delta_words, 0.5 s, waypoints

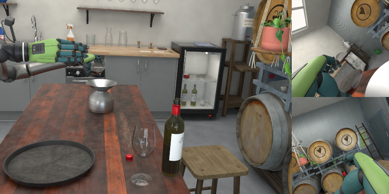R -241 157 981, 58 32 75, 80 -39 -46, 96, tips 15 -12 123, 21 106 124, 4 106 125, -13 107 122, -28 104 102. L -294 373 1820, 30 70 65, -52 69 -50, 79, tips 16 1 125, 21 -93 125, 3 -93 126, -13 -87 122, -27 -90 109. Camera 1425, 2 29 96, 100 -6 0

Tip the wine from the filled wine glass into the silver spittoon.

R right 0 L right 2 up 1 near 5 tipaway 9 tipleft 5 close 15t500472500i500515500m500508500r500502500l500500500
